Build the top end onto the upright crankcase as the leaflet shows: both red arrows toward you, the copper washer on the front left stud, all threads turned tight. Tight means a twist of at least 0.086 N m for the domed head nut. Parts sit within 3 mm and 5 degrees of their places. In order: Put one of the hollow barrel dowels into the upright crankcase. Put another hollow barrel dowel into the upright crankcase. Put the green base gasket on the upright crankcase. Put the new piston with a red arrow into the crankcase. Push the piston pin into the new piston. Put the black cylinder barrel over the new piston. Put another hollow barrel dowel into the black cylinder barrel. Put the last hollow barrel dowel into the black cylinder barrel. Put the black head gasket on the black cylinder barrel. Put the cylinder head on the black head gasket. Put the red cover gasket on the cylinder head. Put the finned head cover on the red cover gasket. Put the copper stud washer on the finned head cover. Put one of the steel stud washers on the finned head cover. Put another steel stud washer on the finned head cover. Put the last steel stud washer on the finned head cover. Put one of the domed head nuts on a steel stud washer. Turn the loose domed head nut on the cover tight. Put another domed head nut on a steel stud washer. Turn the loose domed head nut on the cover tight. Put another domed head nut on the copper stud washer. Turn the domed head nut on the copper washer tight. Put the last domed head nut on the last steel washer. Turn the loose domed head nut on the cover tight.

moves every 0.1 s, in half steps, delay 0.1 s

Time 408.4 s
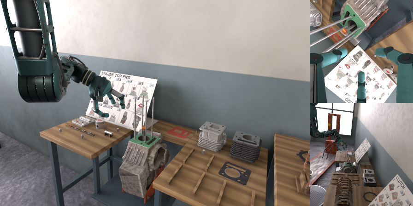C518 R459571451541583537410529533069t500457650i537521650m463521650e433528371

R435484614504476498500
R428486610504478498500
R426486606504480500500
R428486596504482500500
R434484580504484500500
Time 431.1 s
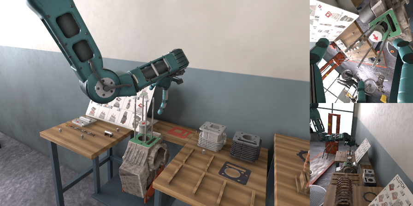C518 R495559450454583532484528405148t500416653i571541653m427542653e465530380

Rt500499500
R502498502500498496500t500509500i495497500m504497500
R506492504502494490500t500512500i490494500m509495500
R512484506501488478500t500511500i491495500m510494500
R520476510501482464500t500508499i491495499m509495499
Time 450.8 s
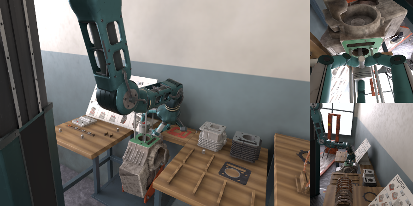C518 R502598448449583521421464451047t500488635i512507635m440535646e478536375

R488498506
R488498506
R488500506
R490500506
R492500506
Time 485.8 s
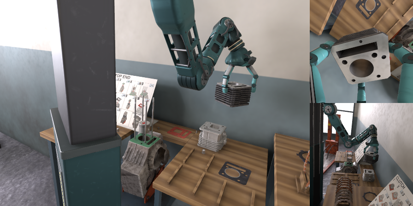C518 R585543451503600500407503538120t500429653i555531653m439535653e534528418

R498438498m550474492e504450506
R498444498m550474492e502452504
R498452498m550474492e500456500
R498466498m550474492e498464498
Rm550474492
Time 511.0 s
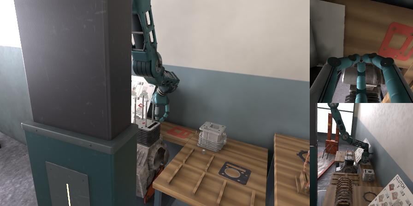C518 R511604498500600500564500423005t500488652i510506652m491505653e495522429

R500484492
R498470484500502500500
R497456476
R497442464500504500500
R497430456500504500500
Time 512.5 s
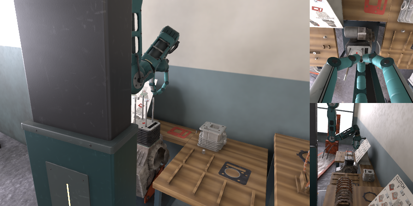C518 R504554462500600501553500415005t500489652i510506652m491505653e481529400

R489502470498504500500
R496508486
R498508498
R500504500
hold
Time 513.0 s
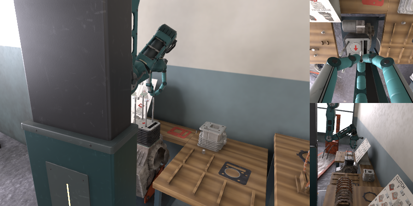C518 R501555456500600500551500414005t500488652i510506652m491505653e476529394

R500500500i493495496m508494495
Ri493495496m507494495
R500504500i493495496m507494495
R500508500i493495496m507494495
R500512500500502500500i493495496m507494496
R500518500500502502500i493495496m507494496
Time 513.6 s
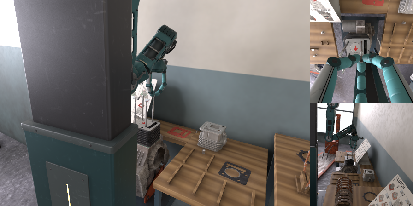C518 R502556456500600500551500414005t500488652i510506652m491505652e476529394

R502526500500500506500i493495496m507494496
R504532500500500514500i493495496m507494495
R504542500501500530500i493495496m508494495
R506550502501500544500i493495496m507494496
R508554500499500550500i493495496m507494496
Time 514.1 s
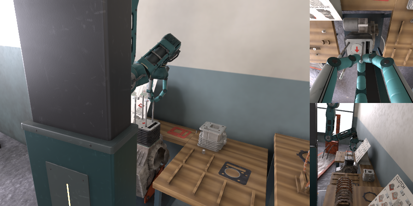C518 R502563456489599500550505413005t500489652i510506652m491505652e476529394

R508552500501500548500i493495496m507494496
R506554502501500540500i493495496m508494495
R504556502501500530500i494495497m508494495
R500554500500500516500i494495497m508493495
R498550500500500506500i495495497m508493495
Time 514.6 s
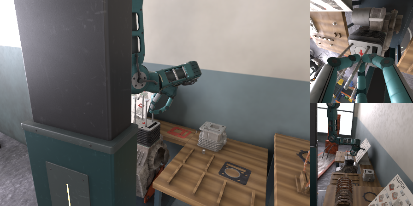C518 R502577456452588500544524414006t500488652i509505652m491505653e484529402

R498538500i494495497m508493495
R498522500i494495497m508493495
R498510500i494495497m508493495
Ri494496497m508493495
Ri494495497m508493495
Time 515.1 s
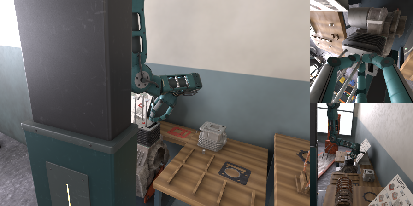C518 R503585456450586500544525414006t500488652i510506652m491505653e486529403

Ri494495497m508493495
Rt500505498i496497498m506494496
Rt500502499i498499499m502498499
Rt500499500i501500500m499500500
Rt500499500m499501500
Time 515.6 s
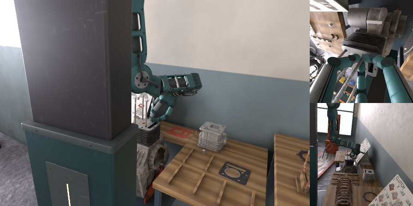C518 R502585456450587500544525414007t500488652i511506652m490506653e486529403

Rt500498500i501501500m498501500
Rt500498500i502501500m498501500
Rt500496500i503502500m497502500
Rt500498500
hold
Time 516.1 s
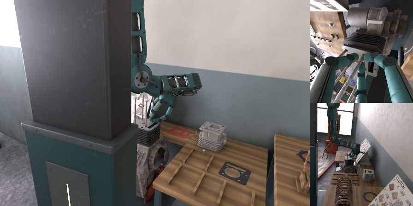C518 R502585456450587500544525414015t500484652i514508652m487507653e486529403

Rm497502500
hold
hold
hold
R508498500t500498500i502501500m499501499
R516494500
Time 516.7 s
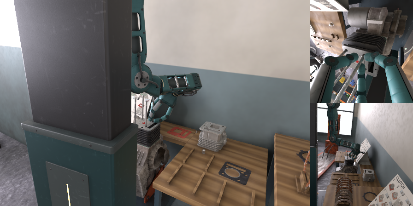C518 R502585456450587500544525414018t500483652i514508652m484509653e486529403

R530486499t500498500
R542476501
R550460501t500499500
R552452501
R542454501
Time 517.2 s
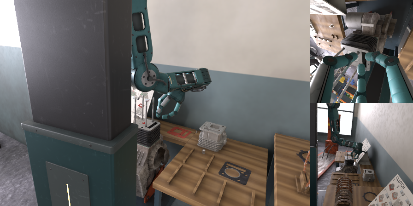C518 R512578456450587500544525414022t500481652i516509652m483510652e491528406

R530466499
R514482500
hold
hold
hold
R502488502500502500500t500499500i501501500
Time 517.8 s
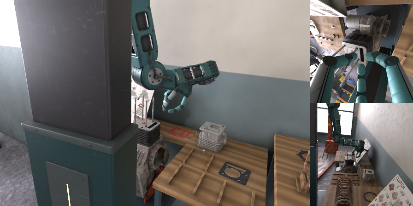C518 R517572456450587500544525414022t500481652i516509652m483510652e497527408

R504476506502504500500
R506462508502504498500
R504456510502504498500
R504460510502504498500
R502470506502504500500
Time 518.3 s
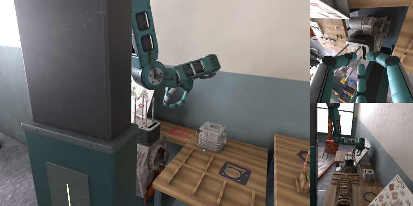C518 R518565457451587502542526413023t500480652i517510652m483510652e497527408

R502482504
hold
hold
hold
R498504500
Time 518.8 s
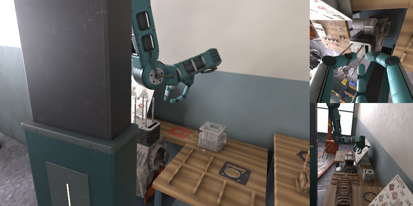C518 R519561459451587504540526412023t500480652i517510652m483510652e497527409

R498516500e498518498
R500534500e500536500
R500548500e500546500
R502554500e498544498
R500552500e498542498
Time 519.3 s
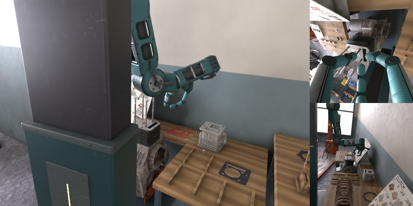C518 R519569459451587504540526412023t500480652i517510652m483510652e497532408

R500544500e498542498
R500536500e500542500
R500526500e502540500
hold
hold
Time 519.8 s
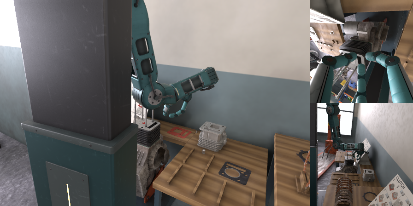C518 R519579458451587504540526412023t500480652i517510652m483510652e497543408

hold
hold
hold
R508504502504498494500
R518508506506494484500
R534512511509486472500
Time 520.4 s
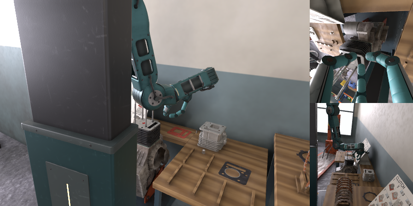C518 R519579459452588505541527413023t500480652i517510652m483510652e497544408

R548516517513480460500
R560516521515474452500
R564512521515470446500
R567506522513466446500
R565502523513462446500
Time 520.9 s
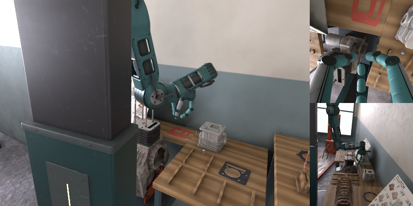C518 R533583463485598509564517425023t500480652i517510652m483510652e498544410

R561496525511458448500
R557492525509458448500
R551486527505456450500
R547484527503454452500
R543482527501450454500
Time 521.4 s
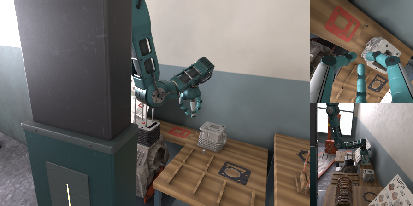C518 R550582470526594520588486455023t500480652i517510652m483510652e499543413

R537480529501450456500
R531478531499448458500
R527478531497448460500
R521480532495446460500
R515482532493446462500
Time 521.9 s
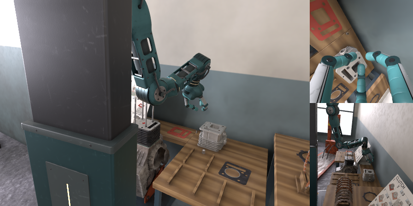C518 R560576478547580538587450496023t500480652i517510652m483510652e500542415

R511484530491444464500
R505486528489444466500
R501488528487444468500
R499490528485442468500
R495494526485442470500
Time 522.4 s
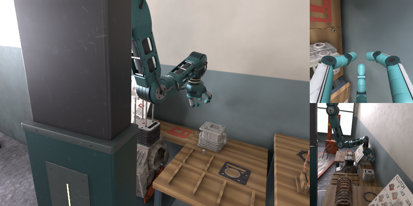C518 R562572486547568556558428538023t500480652i517510652m483510652e500542418

R491498522483442472500
R486502518481442472500
R486504516479442474500
R486508512477442475500
R486510510475442477500
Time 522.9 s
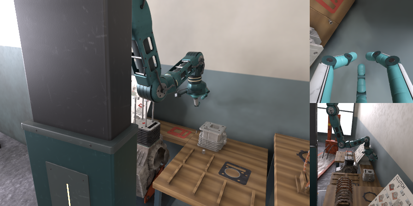C518 R559571492531568567510428569023t500480652i517510652m483510652e500541420

R484514506476442479500
R486520504474444479500
R490528502472444479500
R492532502472444481500
R498540502470444481500
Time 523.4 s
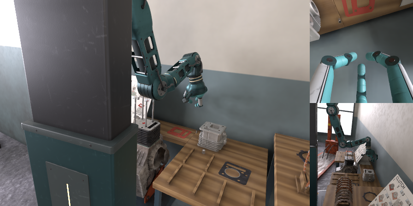C518 R555576493512579561459448575023t500480652i517510652m483510652e500540423

R502548502468446481500
R506554502466446483500
R510558500464446483500
R518560500464448483500
R522562499464450483500
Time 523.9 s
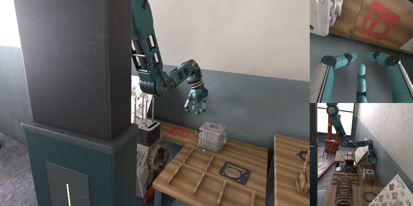C518 R556589493501593538419478555023t500480652i517510652m483510652e502538428

R524558499466454485500
R522550499470458487500
R516536498476468491500
R508522498484480494500
R502510498494490496500
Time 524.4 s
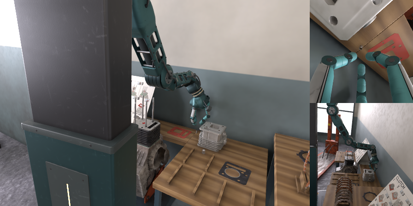C518 R562603492503599510402500522023t500480652i517510652m483510652e506532437

hold
hold
hold
R502508502
R504518502500502500500
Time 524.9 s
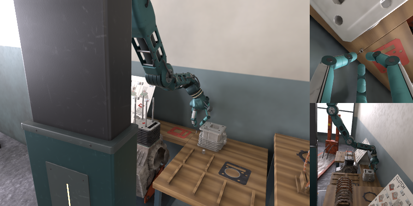C518 R562605492504600507402503517023t500480652i517510652m483510652e506532438

R504530502
R504538500
R502538500
R500532500
R500522500
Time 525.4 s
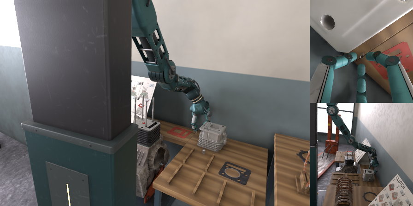C518 R563612492504600507402502518023t500480652i517510652m483510652e509529441

R500512500
R500504500
hold
hold
Rt500505500i497498500m504498500
hold
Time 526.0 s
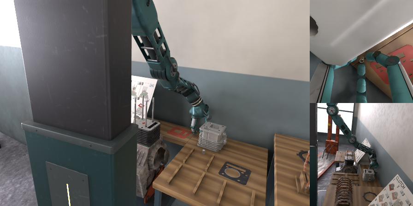C518 R563615492504600507402503518023t500480652i517510652m483510652e510527443

Rt500505500i497498500m504498500
Rt500505500i496498500m504498500
Rt500505500m504498500
Rt500505500i496498500m504498500
Rt500505500i496498500m504498500
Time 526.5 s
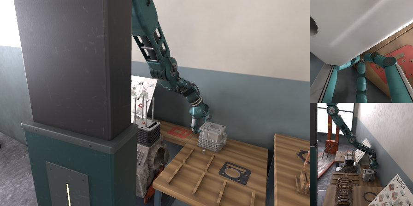C518 R563615492504600507402503518010t500488653i513507652m488507652e510527443

Rt500501500i499500500m501499500
Rt500503498i495497497m505497497
Rt500506496i492495495m509495494
hold
hold
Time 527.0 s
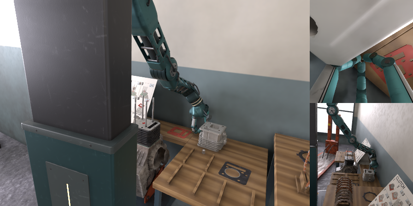C518 R563615492504600507402503518006t500490652i511506652m490506652e510527443

Rm507496496
R500496500
R500488500
R500478500
R502468500
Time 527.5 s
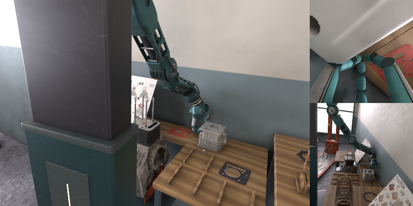C518 R563614492504600507402503518005t500491652i511506652m491505652e510528442

R500460500
R500458500
R498468500
R500480500
hold
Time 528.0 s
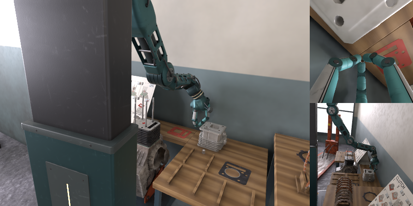C518 R563605492504600507402503518005t500491652i511506652m491505652e507531438

hold
R500500500
hold
R494496502500498500500
R486488504498496500500
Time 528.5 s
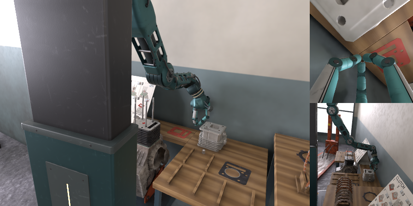C518 R563604492504600507402503518005t500491652i511506652m491505652e507532438

R468476507498488500500
R446458513498480500500
R430446514498474502500i491495495m507497497
R420438512498472502500
R428444506498474502500
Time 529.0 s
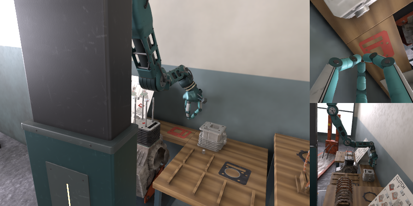C518 R551595495503600506400502503005t500491652i511506652m490506652e500536435

R448458503498480502500m508497496
R472478501498490502500
R488492500
R498498500500498500500
hold
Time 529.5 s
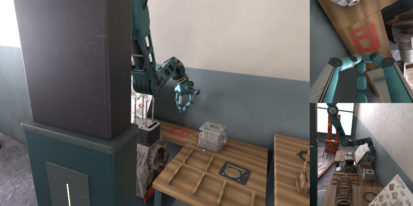C518 R541587495501600505400502491005t500491652i511506652m490506652e495539431

R500500500500500500500
B497500500
Rt500504498i492496495m508497496 B490500498
Ri492496495m508497496 B480500496
Rm508497496 B469500493
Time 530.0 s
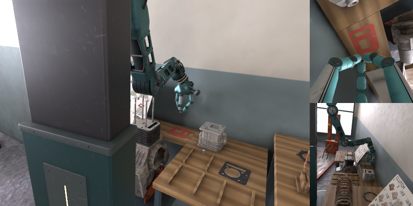C518 R540587493501600505400502491006t500491652i511506652m490506652e494539430

Rm508497496 B458500490
R498496494i492496496m508497496 B449501488
Ri492496496m508497496 B442501487
Ri492496496m508497496 B437501487
Ri492496496m508497496 B433501486
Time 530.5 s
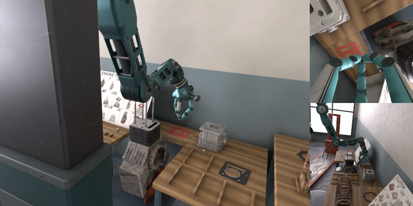C518 R535587467501600505400502494006t500490652i511506652m490506652e488538408

Ri492496496m508497496 B431501485
Ri492496496m508497496 B430501485
Ri492496496m508497496 B431501485
Ri492496496m508497496 B434501485
Ri492496496m508497496 B440501487
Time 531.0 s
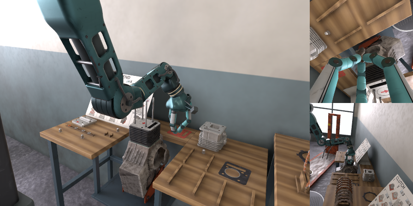C518 R526587430502600505400502500006t500490652i511506652m490506652e475539374

Ri492496496m508497496 B447501489
Ri492496496m508497496 B454500491
Ri492496496m508497496 B463500493
Ri492496496m508497496 B474500494
Ri492496496m508497496 B485500495
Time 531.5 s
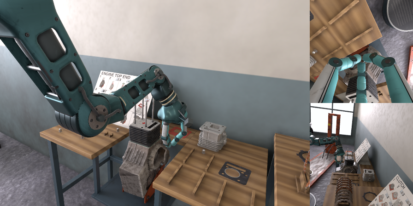C518 R518587405502600505400502504006t500491652i511506652m490506652e465539350

Ri492496496m508497496
Ri492496496m508497496
Ri492496496m508497496
Ri492496496m508497496
Ri492496496m508497496
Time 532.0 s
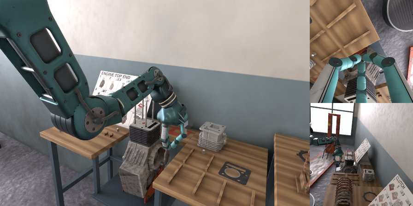C518 R518587404502600505400502504006t500490652i511506652m490506652e463539346

Ri492496496m508497496
Ri492496496m508497496
Ri492496496m508497496
Ri492496496m508497496
Ri492496496m508497496
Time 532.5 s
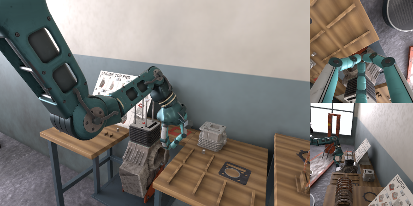C518 R518587403502600505400502504006t500490652i511506652m490506652e463538346

Ri492496496m508497496
R496490506500498500500i492496496m508497496
R494480518500492500500i492496496m508497496
R487462538498486500500i492496496m508497496
R479444554498480500500i492496496m508497496
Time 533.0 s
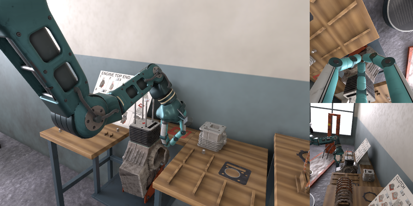C518 R517584405502600505400502500006t500490652i511506652m490506652e463538347

R470426571498474502500i492496496m508497496
R464418579496468502500i492496496m508497496
R458414585496466500500i492496496m508497496
R452418585498466500500i492496496m508497496
R448430583498466502500i492496496m508497496
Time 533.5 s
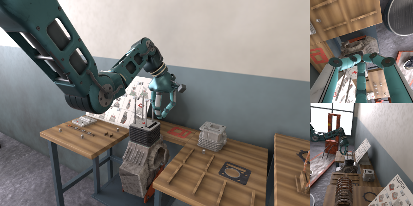C518 R508564425501600502403501475006t500491652i511506652m490506652e465531361

R446442579496466502500i492496496m508497496
R450462567498470500500i492496496m508497496
R459482551500478500500i492496496m508497496
R475498531500486500500i492496496m508497496
R488504514i492496496m508497496
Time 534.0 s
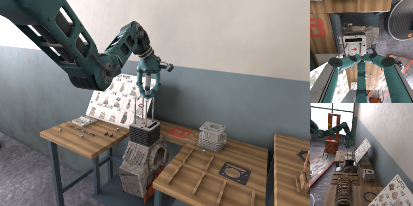C518 R495554442500600500413500451006t500491652i511506652m490506652e462521374

R496506504500498500500i492496496m508497496
Ri492496496m508497496
Ri492496496m508497496
Ri492496496m508497496
Ri492496496m508497496
Ri492496496m509497496
R502500500i492496496m509497496
Ri492496496m508497496
